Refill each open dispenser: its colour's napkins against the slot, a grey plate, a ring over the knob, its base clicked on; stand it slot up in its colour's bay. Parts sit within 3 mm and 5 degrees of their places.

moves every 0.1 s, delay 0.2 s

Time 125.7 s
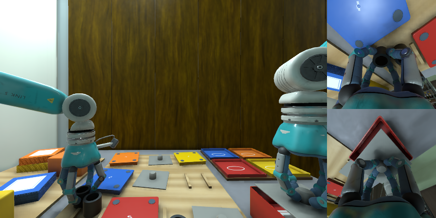C500 R563539305502600501499501400018t500485622i516500623m500516622r485500622e616447273 L449555329501600500600499508031t500522622i522500622m500477623r478500622e392480289 E500500

Li478501489r522501489
Li478501489r522501489
Li478501489r522501489
R501500500 Li478501489r522501489
R502502501m501474483r525501484 Li478501489r522501489
R503505502501501501500 Li478502489r522501489
R503508503 Li478502489r522502489
R503511503500501500500 Li478502489r522502489
R501513501 Li478502489r522502489
R500513500 Li478502489r522502489
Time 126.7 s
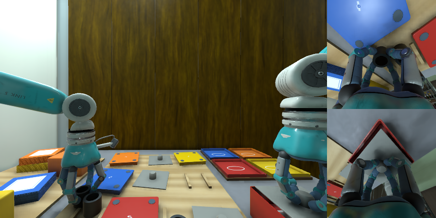C500 R564541307501600501498501400018t500485622i516500623m500516622r485500622e616449273 L449555329501600500600499508031t500522622i522500622m500477623r478500622e392480289 E500500

R500513500 Li478502489r522502489
R500512499 Li478502489r522502489
R500511499 Li478502489r522502489
R500508499i473501481m501474483r525501484 Li478502489r522502489
R500504500 Li478502489r522502489
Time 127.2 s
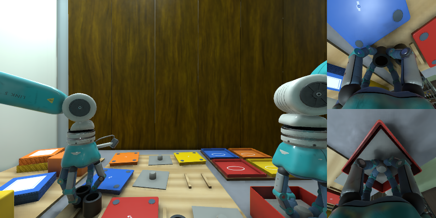C500 R564550307501600501498501400018t500485622i516500623m500516622r485500622e615454277 L449555329501600500600499508031t500522622i522500622m500477623r478500622e392480289 E500500

Li478502489r522502489
Li478502489r522502489
Li478502489r522502489
Li478502489r522502489
Rt500513493i479501488m501480489r520501489 Li478502489r522502489
Rt500504498i492500497m500493497r507500497 Li478502489r522502489
R500499499t500499500i501500500m500501500r499500500 Li478502489r522502489
Rt500498500i502500500m500502500r498500500 Li478502489r522502489
R500499499t500497500i503500500m500503500r497500500 Li478502489r522502489
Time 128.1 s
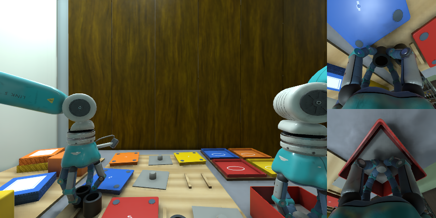C500 R564552308501600501498501400018t500484622i517500623m500516622r485500623e614454278 L449555329501600500600499508031t500522622i522500622m500477623r478500622e392480289 E500500

Rt500496500i503500500m500504500r496500500 Li478502489r522502489
R500498499501500501500t500494500i506500500m500506500r493500500 Li478502489r522502489
R500495499i505500500r493500500 Li478502489r522502489
R500489499500500500500 Li478502489r522502489
R500478499t500498501m500502501 Li478502489r522502489
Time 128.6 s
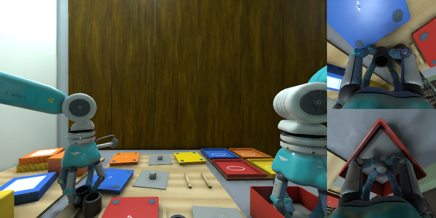C500 R564552308500600501498502400028t500479622i521500623m500521622r480500623e615454277 L449555329501600500600499508031t500522622i522500622m500477623r478500622e392480289 E500500

R499467499t500495501i505500501m500505501r495500501e503482488 Li478502489r522502489
R497461499t500486500i513500500m500513500r487500500 Li478502489r522502489
R493461499t500479500i521500500m500521500r480500500 Li478502489r522502489
R481470500t500474500i526500500m500526500r474500500 Li478502489r522502489
R468481502500499500500t500473500i529500500m500529500r472500500 Li478502489r522502489
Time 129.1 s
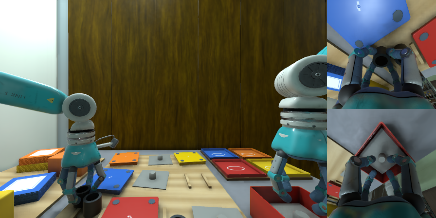C500 R564539308500600502498502400043t500471623i528500623m500528623r472500623e616448273 L449555329501600500600499508031t500522622i522500622m500477623r478500622e392480289 E500500

R457494503t500473500i529500500m500529500r471500500 Li478502489r522502489
R452502504t500480499i522500499m500522499r478500499e459497525 Li478502489r522502489
R450506504t500488499e455500525 Li478502489r522502489
R449507503500499501500e456505523 Li478502489r522502489
R449508503e455507520 Li478502489r522502489
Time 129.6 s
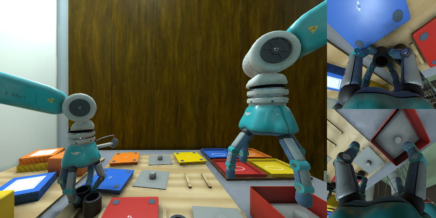C500 R545531309501600501499501400123t500432623i568500624m500568624r432500624e603443279 L449555329500600500600500508031t500522622i522500622m500477623r478500622e392480289 E500500

R450507504500499500500e455509517 Li478502489r522502489
R449506504e455511514 Li478502489r522502489
R449507503e455512511 Li478502489r522502489
R450507503500499501500 Li478502489r522502489
R449507504 Li478502489r522502489
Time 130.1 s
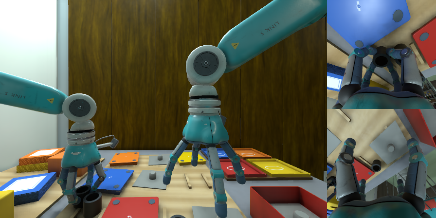C500 R517536311501600501500501400126t500427623i572500623m500572623r428500623e578447290 L449555329501600500600500508031t500522622i522500622m500477623r478500622e392480289 E500500

R450511504 Li478502489r522502489
R453516503 Li478502489r522502489
R462521502501499500500 Li478502489r522502489
R473522502 Li478502489r522502489
R486517501 Li478502489r522502489
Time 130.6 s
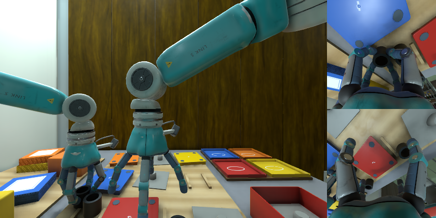C500 R490543313500600500501500400126t500427623i572500623m500572623r428500623e553458293 L449555329501600500600499508031t500522622i522500622m500477623r478500622e392480289 E500500

R496509500 Li478502489r522502489
Li478502489r522502489
Li478502489r522502489
Li478503489r522502489
Li478503489r522503489
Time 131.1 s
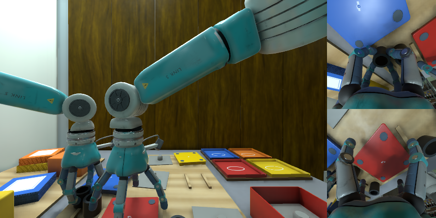C500 R482551314500600501502501400126t500427623i572500623m500572623r428500623e544466293 L449555329501600500600499508031t500522622i522500622m500477623r478500622e392480289 E500500

R500499499 Li478503489r522503489
Li478503489r522503489
Li478503489r522503489
Li478503489r522503489
Li478503489r522503489
R501500498499500500500 Li478503489r522503489
R502501498 Li478503489r522503489
R502504498 Li478503489r522503489
R501507498 Li478503489r522503489
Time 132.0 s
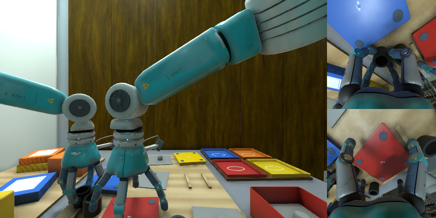C500 R482551314500600500502500400126t500427623i572500623m500572623r428500623e545466293 L449555329501600500600499508031t500522622i522500622m500477623r478500622e392480289 E500500

R501508498499500500500 Li478503489r522503489
R500508499 Li478503489r522503489
R500506499 Li478503489r522503489
R500503499 Li478503489r522503489
Li478503489r522503489
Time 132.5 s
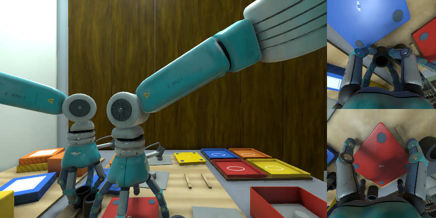C500 R483556313500600499502499400126t500427623i572500623m500572623r428500623e545469293 L449555329501600500600499508031t500522622i522500622m500477623r478500622e392480288 E500500

Li478503489r522503489
Rt500505500i495500500m500495500r505500500 Li478503489r522503489
Rt500513500i488500500m500488500r513500500 Li478503489r522503489
Rt500513500i488500500m500488500 Li478503489r522503489
Rt500504501i498500501m500498501r502500501 Li478503489r522503489
Rt500505503i493500503m500490504r507500503 Li479503489r522503489
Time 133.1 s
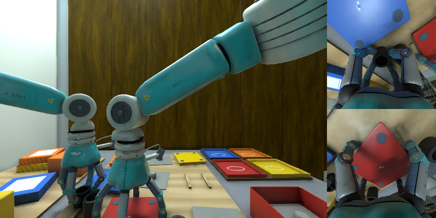C500 R483556313500600499502499400118t500434623i565500623m500566623r436500623e544469293 L449555329501600500600499508031t500522622i522500622m500477623r478500622e392480289 E500500

Rt500511504i483500504m500479505r518500504 Li479503489r522503489
Rt500514503i478500503m500475503r522500503 Li478503489r522503489
Ri480500502m500477502r520500502 Li478503489r522503489
Rr519500502 Li478503489r522503489
Li478503489m501523488r522503489
Rm500478503 Li479503489m501523488r522503489
R500499499t500516502i478500502m500475502r522500502 L500497499i479503489m501523488r522503489
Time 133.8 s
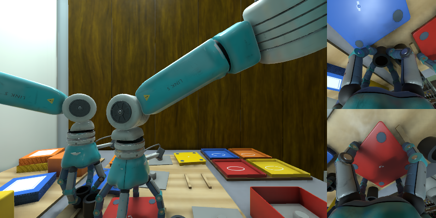C500 R483556313500600499502499400116t500435624i563500625m500564624r437500625e544469293 L449555329501600500600499508031t500522622i522500622m500477623r478500622e392480289 E500500

R500496499t500518502i475500502m500472502r525500502 L500493499i478503489m501523488r522503489
R500491499 L500485499i478503489m501523488r522503489
R500480499m500471502r526500502 L500472499i479503489m501523488r522503489
R500470499i475500502 L500460499i479503489m501523488r522503489
R500464499 L500455499i479503489m501523488r522503489
R500463500 L500457499i479503489m501523488r522503489
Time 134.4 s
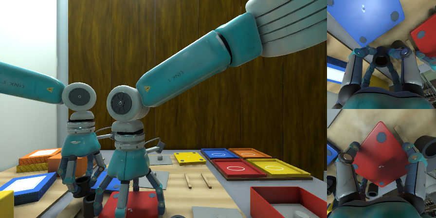C500 R483550313500600499502499400115t500436624i563500625m500564624r438500625e545467293 L449546329501600500600499508031t500522622i522500622m500477623r478500622e391476288 E500500

R500464499 L500468499i479503490m501523488r522503489
R500468499 L500481499i479503490m501523488r522503489
R500477499 L500491499i479503489m501523488r522503489
R500487500 L500496499i478503489m501523488r522503489
R500494500 Li479503489m501523488r522503489
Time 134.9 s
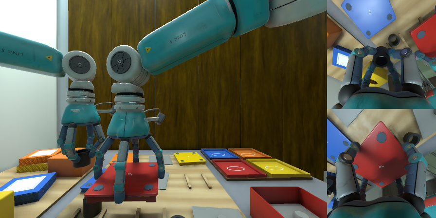C500 R483533313500600499502499400115t500436624i563500625m500564624r438500625e548456291 L449530329501600500600499508031t500522622i523500623m500477623r478500622e391468286 E500500

R500497499 Li479503490m501523488r522503489
Lt500485492i479503490m501523488r522503489
Li479503490m501523488r522503489
Li478503489m501523488r522503489 B499500499
Li478503490m501523488r522503489 B494500490
Li479503490m501523488r522503489 B484500473
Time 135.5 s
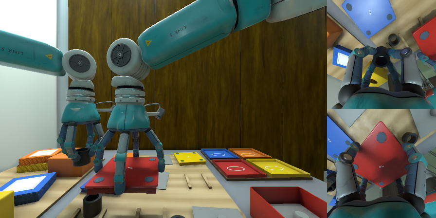C500 R483531313500600499502499400115t500436624i563500625m500564624r438500625e548455291 L449530329501600500600499508031t500522622i523500623m500477623r478500622e391468286 E500500

Li479503490m501523488r522503489 B474501455
R501497497 L501497497i478503489m501523488r522503489 B467500443
L501498499i478503489m501523488r522503489 B465498439
R500500501500501500500 Lt500485493i478503489m501523488r522503489 B467497435
Li478503489m501523488r522503489 B473496438
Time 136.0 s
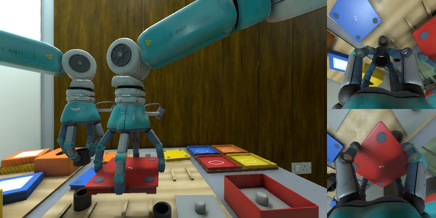C500 R483530313500600499502499400115t500436624i563500625m500564624r438500625e548455291 L449529329501600500600499508031t500522622i523500623m500477623r478500622e390468286 E500500

Li478503489m501523488r522503489 B483494448
Li478503489m501523488r522503489 B493493462
Li478503489m501523488r522503489 B500492468
Li478503489m501523488r522503489 B503491464
Li478503489m501523488r522503489 B504490456
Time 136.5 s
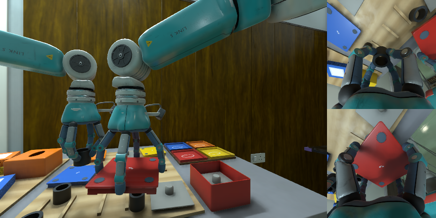C500 R483531314500600499501499400115t500436624i563500625m500564624r438500625e549455291 L449530329500600500600500508031t500522622i523500623m500477623r478500622e391468287 E500500

Li478504489m501523488r522503489 B506488450
Li478504489m501523488r522503489 B507486448
Li478504489m501523488r522503489 B507484454
Li478504489m501523488r521503489 B507482465
Li478504489m501523488r521503489 B506481480
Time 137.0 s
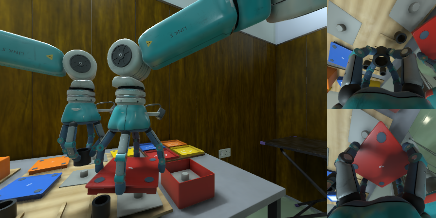C500 R483531314500600499501499400115t500436624i563500625m500564624r438500625e549455291 L449530329501600500600499508031t500522622i523500623m500477623r478500622e391468286 E500500

Li478504489m501523488r522503489
R499498497 Li478504489m501523488r522503489
Li478504489m501523488r522504489
Li478504489m501523488r521504489
Li478504489m501523488r521504489
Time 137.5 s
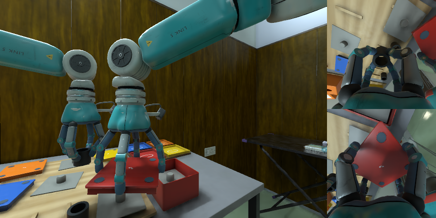C500 R483531313500600499501499400115t500436624i563500625m500564624r438500625e549455291 L449530329500600500600500508031t500522622i523500623m500477623r478500622e391468286 E500500

Li478504489m501523488r521504489
Li478504489m501523488r522504489
R500498499 Li478504489m501523488r522504489
Li478504489m501523488r521504489
Li478504489m501523488r521504489
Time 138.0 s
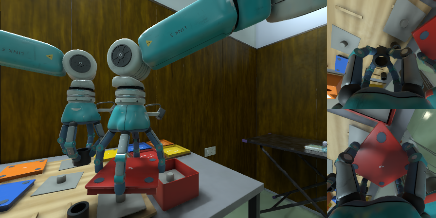C500 R483531313500600499501499400115t500436624i563500625m500564624r438500625e549455291 L449530329501600500600499508031t500522622i523500623m500477623r478500622e391468286 E500500

R501497499 L501497499i478504489m501523488r521504489 B500500500
R504492499 L503493500500499500500i478504489m501523488r521504489
R512486497 L511487500500498500500i478504489m501523488r521504489
R526483496 L523483505500495500500i478504489m501523488r521504489
R540486496 L536485510500493500500i478504489m501523488r521504489
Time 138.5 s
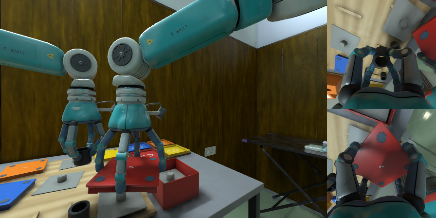C500 R484530313500600499501499400115t500436624i563500625m500564624r438500625e550454291 L450529329501600500600499509031t500522622i523500623m500477623r478500622e391467286 E500500

R549494494 L545493511500491500500i478504489m501523488r521504489
R553502493 L549501511500490500500i478504489m501523488r521504489
R554505493i474500502m499470502r525500502 L550506512500490500500i478504489m501523488r521504489
R554506493 L550506513501490500500i478504489m501523488r521504489
R553506492 L550506512501490500500i478504489m501523488r521504489
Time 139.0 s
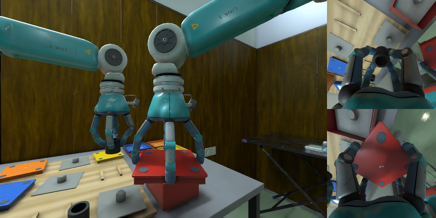C500 R505526311500600499501499400115t500436624i563500625m500564624r438500625e571446290 L469525334500600499597500523031t500522622i523500623m500477623r478500622e409466294 E500500

R552506492 L550508512500490500500i478504489m501523488r521504489
R548505494e540499486 L549513512500490500500i478504489m501523488r521504489
R539504495e531499487 L543518511501491500500i478504489m501523488r521504489
R524501496 L530522508501493500500i478504489m501523488r521504489
R511500497 L519521505501495500500i478504489m501523488r521504489
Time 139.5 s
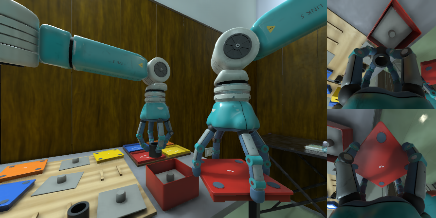C500 R534530308499600499501499400115t500436624i562500625m500564624r438500625e596445284 L497530341500600499591500541031t500522622i523500623m500477623r478500622e439472298 E500500

R504499499 L508514502i478504489m501523488r521504489
L502507500i478504489m501523488r521504489
Li478504489m501523488r521504489
Li478504489m501523488r521504489
Li478504489m501523488r521504489
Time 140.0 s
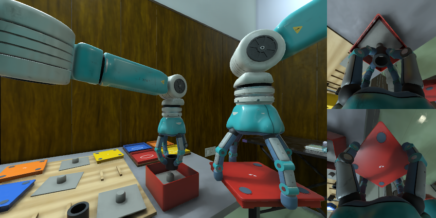C500 R541531307500600499501499400115t500436624i562500625m500564624r438500625e602446281 L506540344500600500588500548031t500522622i523500623m500477623r478500622e453479296 E500500

Li478504489m501523488r521504489
Li478504489m501523488r521504489
Li478504489m501523488r521504489
Li478504489m501523488r521504489
Li478504489m501523488r521504489
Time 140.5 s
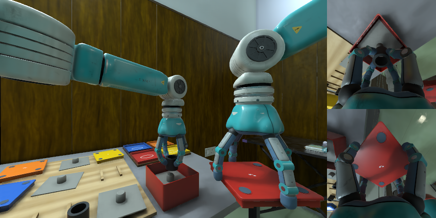C500 R541531307500600499501499400115t500436624i562500625m500564624r438500625e602446281 L506540344500600500588500548031t500522622i523500623m500477623r478500622e453479296 E500500

L500499499i478504489m501523488r521504489
L499501500i478504489m501523488r521504489
Ri475500502m499469502 L498505500500500499500i478504489m501523488r521504489
L497509500i478504489m501523488r521504489
L496511501i478504489m501523488r521504489
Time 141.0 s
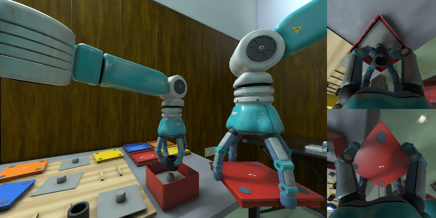C500 R541531307500600499501499400115t500436624i562500625m500564624r438500625e602446281 L506540344500600500588500548031t500522622i523500623m500477623r478500622e453479296 E500500

Rm499470502r524500502 L498511500i478504489m501523488r521504489
Rm499470502 L500510499i478504489m501523488r521504489
Rm499470502 L500509499i478504489m501523488r521504489
Rm499469502 L500507499i478504489m501523488r521504489
Rm499469502 L500504499i478504489m501523488r521504489
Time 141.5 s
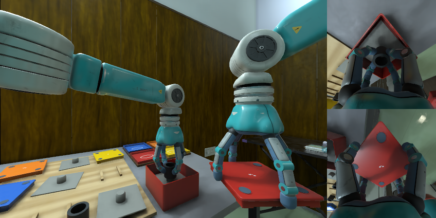C500 R541531307500600499501499400115t500436624i562500625m500564624r438500625e602446281 L505547344501600500588499548031t500522622i523500623m500477623r478500622e452483296 E500500

Rm499469502 L500502500i478504489m501523488r521504489
Rm499469502 Li478504489m501523488r521504489
Rm499469502 Li478504489m501523488r521504489
Rm499469502 Li478504489m501523488r521504489
Rm499469502 Li478504489m501523488r521504489
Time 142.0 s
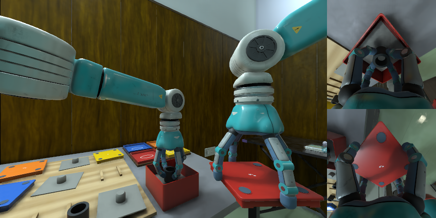C500 R541531307500600499501499400115t500435624i562500625m500564624r438500625e602446281 L505549345501600500588499548031t500522622i522500623m500477623r478500622e452484296 E500500

Rt500516502i477500502m498471502r522500502 Lt500491496i486503494m501514494r513502494
Rt500515502i478500502m498473502r521500502 Lt500498499i497500499m500503499r502500499
Ri479500502m498474502r520500502 L501498499t500501500i501500500m500499500r499500500
Rt500514502m498474502 Lt500502500i502500500m500498500r498500500
Ri480500502m498475503r519500502 Lt500503500i503500500m500497500r497500500
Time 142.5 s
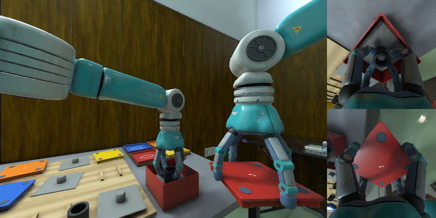C500 R541531307500600499501499400115t500435624i563500625m500564624r437500625e602446281 L505549345501600500588499548033t500523622i523500623m500476623r477500622e452484296 E500500

Rm498475503 Lt500506500i507500500m500494500r494500500
Ri481500502m498475503r518500502 L500497499t500506500m500493500r494500500
Rm498475502 L500494499t500505500m500495500
R499497500m498475502 L499486499t500502501
R497493501500499500500t500513502m498475502 L499473499t500501501
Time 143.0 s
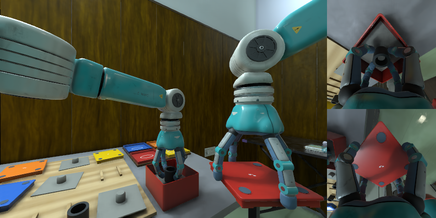C500 R541531307500600499501499400115t500435624i563500625m500564625r437500625e602446281 L505549345501600500588499548044t500529622i529500623m500471623r471500623e452484296 E500500

R491488505500497500500m498475502 L495465498
R481484512500493500500m498476502 L486464495
R470485520500489500500m498476502 L473471493
R462493525500487500500m498476502 L461483490
R459502528500485500500m498476502 L453493487
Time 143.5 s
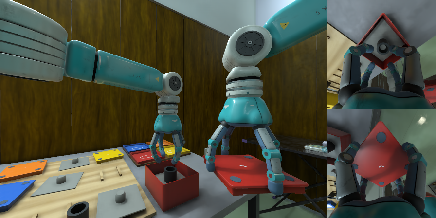C500 R537526310500600499507499400115t500435624i563500625m500564625r437500625e598445283 L502536344501600500588499548049t500531623i531500623m500469623r469500623e447476297 E500500

R458505528500485500500m498476502 L449498487
R458507528501485500500m498476502 L449499487
R459512527501485500500m498476502 L449499486
R464517524501487500500m498476502 L450500486
R473521518501491500500m498476502 L455499488e459494485
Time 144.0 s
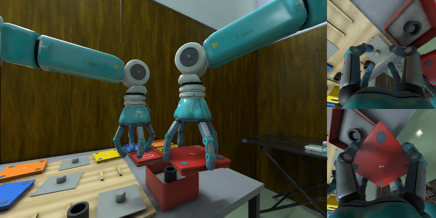C500 R512528327500600498536498407115t500435624i563500625m500564625r437500625e571456294 L475532337501600501588499548049t500531623i531500623m500469623r469500623e412470295 E500500

R484520511500494501500m498476502 L464499490
R493514504m498476502 L478498493
R498506501m498476502 L490499496
R500501500501500500500m498476502 L497499498
Rm498476502r517499502
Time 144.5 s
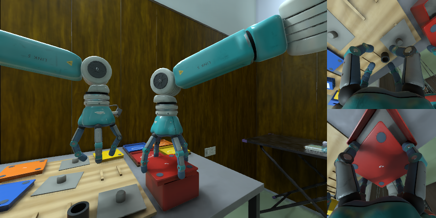C500 R502538334500600498548498412115t500435624i563500625m500564625r437500625e561465296 L456532332501600500588499548049t500531623i531500623m500469623r469500623e398468290 E500500

Rm498476502r517499502
Ri481499502m498476502r517499502
Ri481499502m498476502r518499502 L500498499
Ri481499502m498476502r518499502
Ri481499502m498476502r518499502
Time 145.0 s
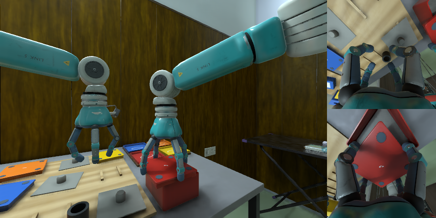C500 R502539334500600498548499412115t500435624i563500625m500564625r437500625e561466296 L455532332501600500588499548049t500531623i531500623m500469623r469500623e397468290 E500500

Ri481499502m498476502r517499502
R501499500i481499502m498476502r517499502
R502499501499500500500i481499502m497476502r517499502
R503499505498500501500i481499502m497476502r518499502
R504500510496500501500i481499502m497476502r518499502
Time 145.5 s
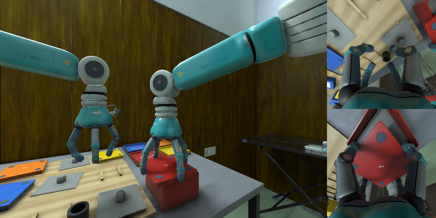C500 R502539334500600498548499412115t500435624i563500625m500564625r437500625e561466296 L455532332501600500588499548049t500531623i531500623m500469623r469500623e397468290 E500500

R506500513495500501500i481499502m497476502r517499502
R507501514495500502500t499514502i481499502m497476502r517499502
R506502512495500502500t499514502i481499502m497476502r517499502
R504502508t499514502i481499502m497476502r517499502
R502501504i481499502m497476502r517499502
